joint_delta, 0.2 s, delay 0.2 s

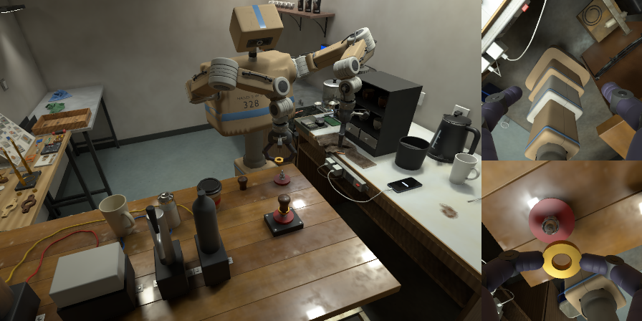R joints 118 3 -114 100 -63 24 -46, 358 -86 1194, 0 -1 -100, -61 -79 1, 32, tips 0 -24 129, 0 24 129. L joints 123 26 -120 107 -68 24 -63, 383 226 1217, 0 0 -100, 63 -78 0, 83, tips 0 50 146, 0 -50 147. Torso joints 725. Base. Camera 1134 -642 1829, -75 37 -55, 47 88 -5

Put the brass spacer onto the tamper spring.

R483479489480516485461486t500508497i500487495 L500500500500500500500501t500501500i500499500 B500500500
